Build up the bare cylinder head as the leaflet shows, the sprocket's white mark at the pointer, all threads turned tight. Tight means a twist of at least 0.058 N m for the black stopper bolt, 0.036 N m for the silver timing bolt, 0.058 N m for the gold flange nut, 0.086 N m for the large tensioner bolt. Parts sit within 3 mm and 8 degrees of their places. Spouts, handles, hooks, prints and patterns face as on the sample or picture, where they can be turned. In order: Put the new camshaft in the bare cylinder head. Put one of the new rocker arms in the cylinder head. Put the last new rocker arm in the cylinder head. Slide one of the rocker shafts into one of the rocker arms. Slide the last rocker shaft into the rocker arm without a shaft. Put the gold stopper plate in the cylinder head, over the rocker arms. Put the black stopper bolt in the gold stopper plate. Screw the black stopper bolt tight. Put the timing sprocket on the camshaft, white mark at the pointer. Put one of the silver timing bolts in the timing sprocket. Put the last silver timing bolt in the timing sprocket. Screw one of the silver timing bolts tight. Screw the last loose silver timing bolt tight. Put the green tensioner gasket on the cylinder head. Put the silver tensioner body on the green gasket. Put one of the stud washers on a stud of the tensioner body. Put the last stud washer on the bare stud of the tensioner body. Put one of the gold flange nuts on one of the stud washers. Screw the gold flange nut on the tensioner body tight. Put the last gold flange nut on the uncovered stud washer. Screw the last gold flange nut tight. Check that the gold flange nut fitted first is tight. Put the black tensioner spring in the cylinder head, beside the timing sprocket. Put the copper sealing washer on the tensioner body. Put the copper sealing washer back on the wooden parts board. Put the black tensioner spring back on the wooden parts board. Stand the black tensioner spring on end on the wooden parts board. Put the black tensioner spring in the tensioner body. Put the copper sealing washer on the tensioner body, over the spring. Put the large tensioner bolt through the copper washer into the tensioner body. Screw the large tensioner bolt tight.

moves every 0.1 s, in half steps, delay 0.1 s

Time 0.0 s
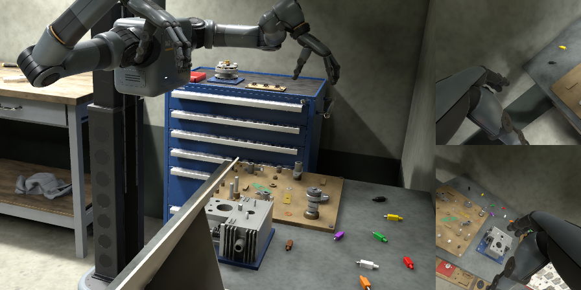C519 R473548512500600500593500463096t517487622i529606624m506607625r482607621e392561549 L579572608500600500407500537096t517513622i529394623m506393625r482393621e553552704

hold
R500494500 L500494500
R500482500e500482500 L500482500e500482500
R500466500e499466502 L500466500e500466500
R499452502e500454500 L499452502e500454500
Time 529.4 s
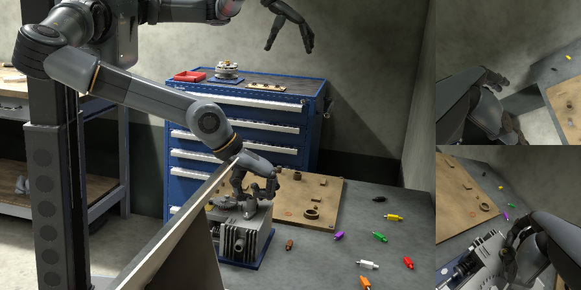C519 R528617480505600502600495505003t517532607i525561609m506543575r487540566e417542482 L555548595500600500400500509096t517513622i529394623m506393625r482393621e502529680

R526466526499510502500t500497501i500502500
R546474542499514502500
R561486555499518502500i500502500
R571498562500520503500
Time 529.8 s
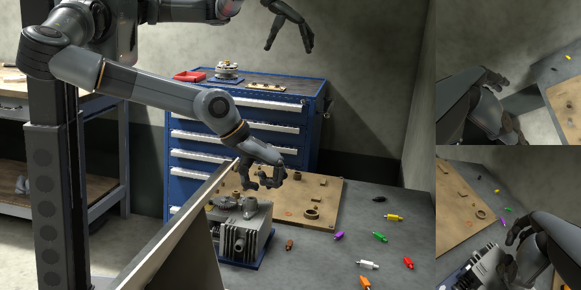C519 R533612485504600501600496499006t517530608i525562609m506543575r487540566e420544483 L555548595500600500400500509096t517513622i529394623m506393625r482393621e502528680

R573504564500522503500
R573510564499522502500
R573516564497520500500
R570522564499520502500
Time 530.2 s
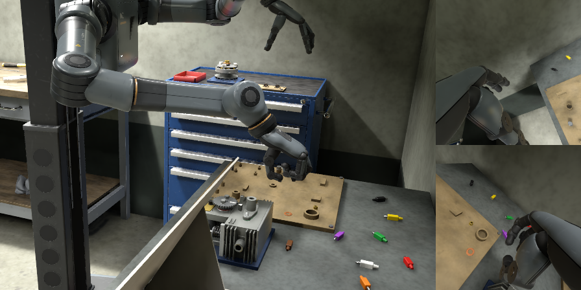C519 R549612498502600501599498483007t517529608i525563609m506543575r487540566e434558488 L555548595500600500400500509096t517513622i529394623m506393625r482393621e502528680

R568530560499520502500
R561544553499520502500
R553558547500520500500
R539566535500518500500
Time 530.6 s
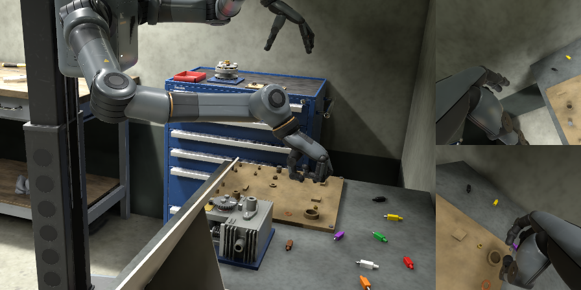C519 R563619511500600500595500469007t517529608i525563609m506543575r487540566e450568500 L555548596500600500400500509096t517513622i529394623m506393625r482393621e502528680

R525564523499516502500
R512548511500510500500
R502530504500504500500
R498514499
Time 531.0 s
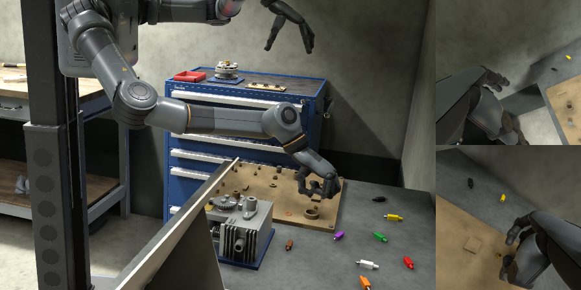C519 R570631517499600500591501458007t517529608i525563609m506543575r487540566e458574510 L555548596500600500400500509096t517513622i529394623m506393625r482393621e502528680

hold
hold
hold
R500506500
R500512500
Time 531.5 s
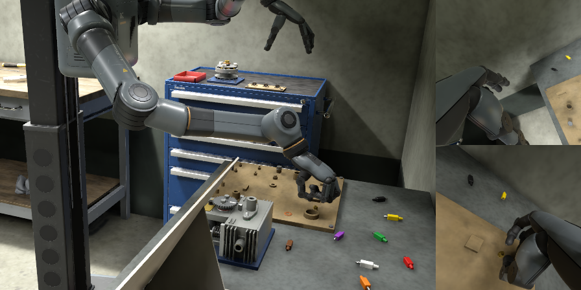C519 R569633517499600500591501458007t517529608i525563609m506543575r487540566e458574511 L555548595500600500400500509096t517513622i529394623m506393625r482393621e502529680

R499520502
R500524500
R500520500500500497500
R500512500
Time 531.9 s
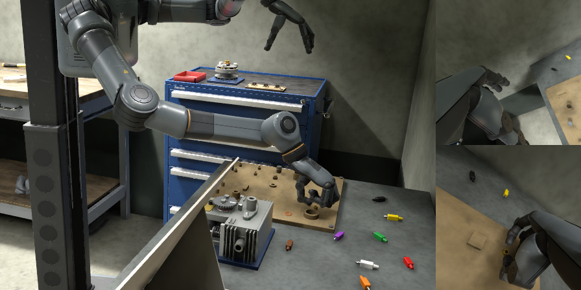C519 R569637517499600500591501458007t517529608i525563609m506543575r487540566e459575512 L555548595500600500400500509096t517513622i529394623m506393625r482393621e502529680

hold
Rt501500500
Rt501504500i500497500
Rt500506500i499495500
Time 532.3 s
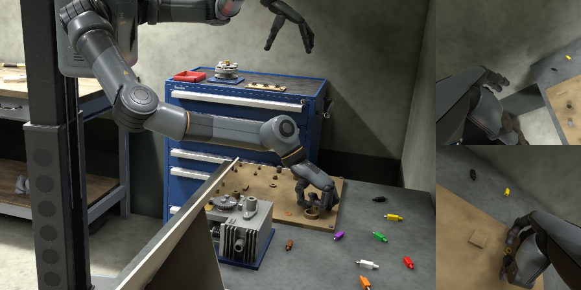C519 R569639517501600500591499458007t517530608i525563609m506543575r487540566e458576512 L555548596500600500400500509096t517513622i529394623m506393625r482393621e502529680

Rt500504500i499495500
Rt500502500i500495500
Rt500502500i499495500
Rt500498499i500499499
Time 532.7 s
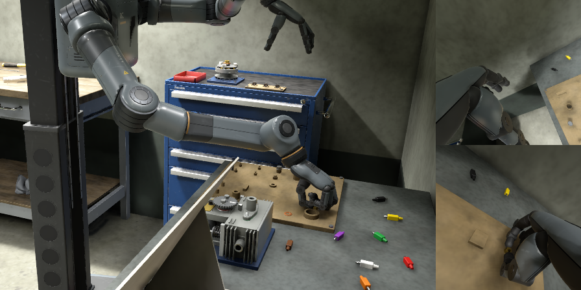C519 R570639517501600500591499458000t517534608i525558609m506543575r487540566e458576512 L555548596500600500400500509096t517513622i529394623m506393625r482393621e502529680

Rt501501499i500498498m500500499r500500499
Rt501504498i500496497m500500497r500500497
Rt501505498
R500498500t501506498i500495498m500500497r500500497
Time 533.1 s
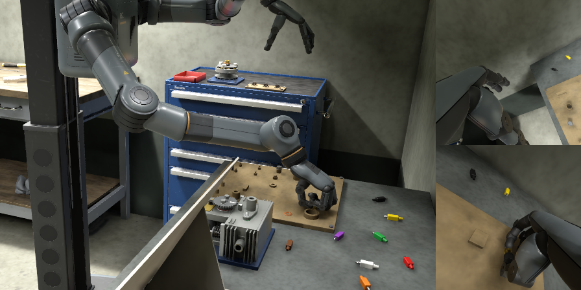C519 R570639517500600500591500458000t517534607i525556608m506543573r487541565e458576512 L555548596500600500400500509096t517513622i529394623m506393625r482393621e502529680

R500494500i500494498m500500497r500500497
R500486500m500500497
R500480500m500500497r500500497e503488490
R500480500m500500497
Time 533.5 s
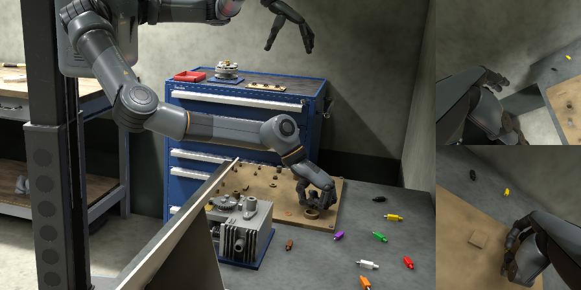C519 R570638517500600500591500458000t517535607i525556609m506544569r487541561e458576512 L555548595500600500400500509096t517513622i529394623m506393625r482393621e502529680

R500484500m500500497r500501497
hold
Rm500500497r500501498
hold
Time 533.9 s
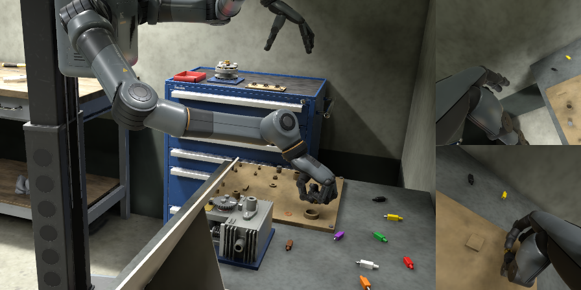C519 R569635517500600500591500458000t517535607i525556609m506544566r487541558e458574510 L555548595500600500400500509096t517513622i529394623m506393625r482393621e502528680

hold
R498488499500498500500m500501499r500501499
R495472497500494500500
R488448489500488500500
